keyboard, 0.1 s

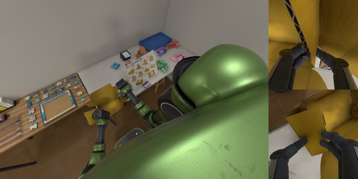R -126 827 397, -40 91 -8, -86 -40 -31, 29, tips 0 -22 144, 12 26 146, -12 22 146. L -340 880 276, -20 79 58, -87 13 -47, 0, tips 0 7 143, 12 -8 146, -12 -5 147. Base. Camera 925, 0 86 50, 100 0 0

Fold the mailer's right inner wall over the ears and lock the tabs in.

R> z8
